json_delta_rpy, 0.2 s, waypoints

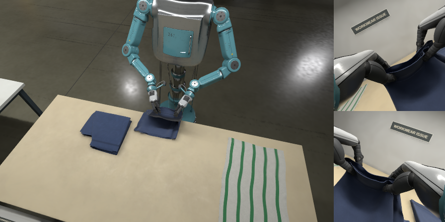R 532 -13 987, 46 44 -77, 84 6 54, 0, tips 14 37 126, 22 52 126, 4 52 126. L 529 101 988, 53 -30 -79, -83 1 -56, 0, tips 14 -35 126, 21 -50 125, 9 -52 126. Base. Camera 1223 223 1951, -58 -15 -80, -26 96 1

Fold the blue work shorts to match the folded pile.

{"right": {"position": {"x": -17.1, "y": -0.5, "z": 0.0}, "thumb": {"thumb_x": 4.6, "thumb_y": 36.9, "thumb_z": -18.0}, "index": {"index_x": -3.8, "index_y": -24.3, "index_z": -11.7}, "middle": {"middle_x": 0.8, "middle_y": -12.3, "middle_z": -6.7}}, "left": {"position": {"x": -17.1, "y": -0.5, "z": 0.0}, "thumb": {"thumb_x": 5.1, "thumb_y": -39.0, "thumb_z": -18.1}, "index": {"index_x": -3.2, "index_y": 22.7, "index_z": -11.4}, "middle": {"middle_x": -3.8, "middle_y": 12.3, "middle_z": -6.6}}, "base": {"forward": 15.0, "left": -0.2, "turn_left": 0.0}}
